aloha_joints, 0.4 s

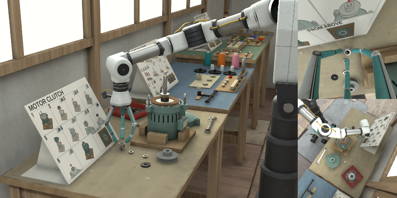R joints 69 18 -87 57 -105 76 -5, 615 -44 48, -1 0 -100, -71 -71 0, 35, tips 0 -24 200, 21 12 200, -21 12 200. Torso joints 406. Base. Camera 59 1417 696, 28 -91 -29, -96 -29 1
[1.208, 0.314, -1.522, 0.987, -1.833, 1.320, -0.089, 0.20, 0.000, -0.024, 0.200, 0.021, 0.012, 0.200, -0.021, 0.012, 0.200, 0.406, 0.000, 0.000, 0.000]

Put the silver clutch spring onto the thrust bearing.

[1.186, 0.303, -1.527, 0.958, -1.841, 1.293, -0.102, 0.20, 0.000, -0.024, 0.200, 0.021, 0.012, 0.200, -0.021, 0.012, 0.200, 0.406, 0.000, 0.000, 0.000]
